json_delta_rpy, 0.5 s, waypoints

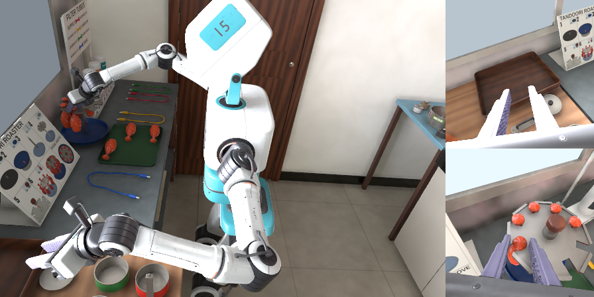R 720 -316 1021, 55 -42 -72, -60 -80 0, 36. L 494 517 1127, 76 -24 -60, -30 -95 0, 35. Base. Camera 161 998 1793, -7 -81 -58, -100 1 10

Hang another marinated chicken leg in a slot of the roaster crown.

{"right": {"position": {"x": -4.2, "y": 3.0, "z": 10.9}, "rotation": {"roll": -0.2, "pitch": 0.1, "yaw": -0.2}}, "left": {"position": {"x": -0.2, "y": 0.1, "z": 0.0}, "rotation": {"roll": -0.1, "pitch": -0.1, "yaw": 0.0}}}
